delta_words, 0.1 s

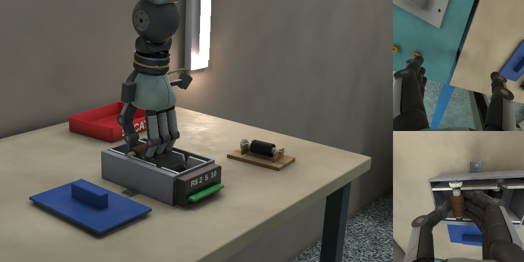R -84 347 966, -10 99 9, 76 13 -64, 20, tips 0 -20 144, 23 17 146, 0 17 146, -23 16 147. L -291 242 606, 0 100 0, 43 0 90, 126, tips 0 76 145, 23 -74 147, 0 -74 147, -23 -74 147. Base. Camera 401, 1 31 95, 100 -3 0

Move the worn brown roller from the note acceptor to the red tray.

R left 3 up 30 away 10 tipaway 0 close 15t500522491i500488496m500488496r500486494 L right 0 tipaway 0 B500500500
